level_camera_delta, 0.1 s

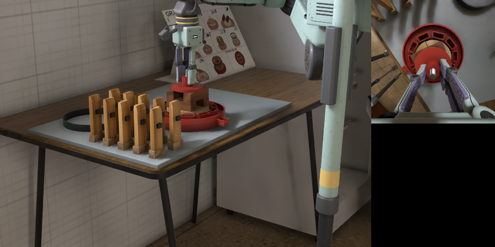R 2 409 1725, 0 100 0, -49 0 87, 29. Camera 554, 0 30 95, 100 1 0

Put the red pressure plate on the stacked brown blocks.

R500501500500500500515
